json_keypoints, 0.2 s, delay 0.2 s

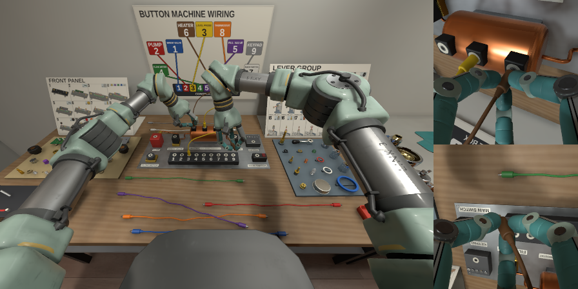R 516 -59 164, -16 -24 -96, 52 80 -29, 9, tips 0 -14 145, 9 6 145, -10 7 145. L 720 116 124, 26 -43 -87, -45 74 -50, 9, tips 0 12 143, 10 -9 145, -10 -8 145. Base. Head 0 42. Camera 109 1 547, 74 0 -68, 0 -100 0
{"right": {"points": [534.8, -30.2, 278.9, 508.3, -71.0, 168.2, 523.3, -48.0, 159.9], "thumb": [0.0, -14.4, 145.2], "index": [8.5, 6.5, 144.8], "middle": [-9.6, 7.2, 144.9]}, "left": {"points": [688.8, 167.4, 227.7, 712.9, 126.8, 116.4, 726.2, 105.2, 131.0], "thumb": [0.0, 11.7, 142.9], "index": [9.9, -8.5, 144.6], "middle": [-10.2, -8.3, 144.7]}, "base": [0.0, 0.0, 0.000], "head": [0.001, 0.741]}

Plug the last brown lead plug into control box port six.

{"right": {"points": [535.4, -29.9, 278.8, 511.1, -67.1, 166.9, 521.5, -51.1, 161.1], "thumb": [0.0, -5.4, 140.5], "index": [-5.5, 1.9, 136.7], "middle": [5.2, 0.3, 136.8]}, "left": {"points": [688.7, 167.8, 215.8, 713.4, 125.9, 105.3, 725.2, 106.8, 118.3], "thumb": [0.0, -0.3, 136.9], "index": [-15.6, 4.5, 126.1], "middle": [15.9, 3.7, 126.1]}, "base": [0.0, 0.1, 0.000]}
